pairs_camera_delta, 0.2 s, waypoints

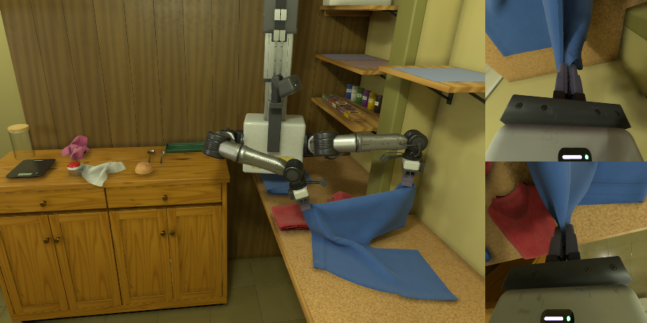R 257 184 1458, 34 85 40, -1 42 -91, 5. L 648 83 1408, -2 94 35, 34 -32 88, 2. Base. Camera 891, 2 -92 -39

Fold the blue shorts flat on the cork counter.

R: position x=+15 y=+6 z=-10 rotation rx=+0.6 ry=+3.2 rz=-1.1 grip=-4 | L: position x=+7 y=+12 z=-35 rotation rx=-1.6 ry=-11.8 rz=-4.6 grip=-1 | base forward=+0 left=-1 turn_left=+0.0
